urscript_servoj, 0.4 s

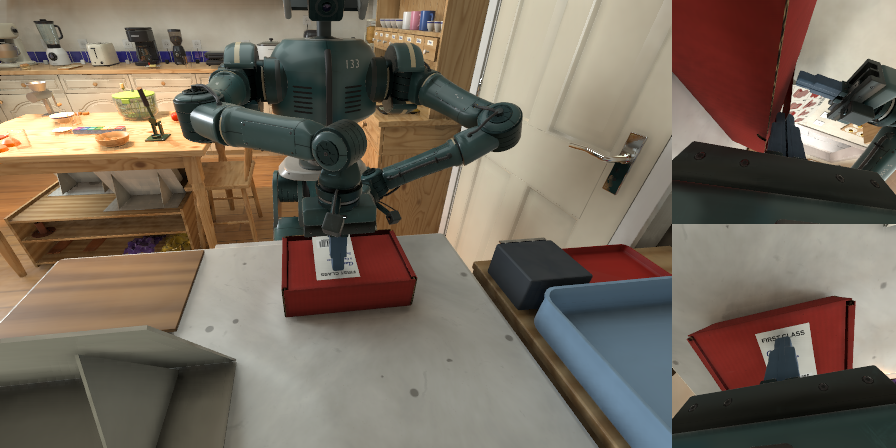R joints 88 8 -88 61 -93 91 52, 557 -26 92, 0 0 -100, 1 -100 0, 0. L joints 80 28 -122 120 148 65 -150, 461 -21 83, 81 -56 -13, 16 -1 99, 0. Torso joints 383. Base. Camera 981 -83 448, -83 10 -54, 12 99 1
servoj([1.5337, 0.1412, -1.5292, 1.0608, -1.6167, 1.5876, 0.9046]) # right
rq_move(255) # right
servoj([1.4011, 0.4929, -2.1315, 2.0977, 2.5893, 1.1412, -2.6244]) # left
rq_move(255) # left
set_torso([0.383])
set_base([0.000, 0.000, 0.0000])

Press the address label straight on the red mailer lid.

servoj([1.5012, 0.1385, -1.5436, 1.0503, -1.6355, 1.5520, 0.8978]) # right
servoj([1.4019, 0.4935, -2.1302, 2.0933, 2.5894, 1.1364, -2.6217]) # left
rq_move(222) # left
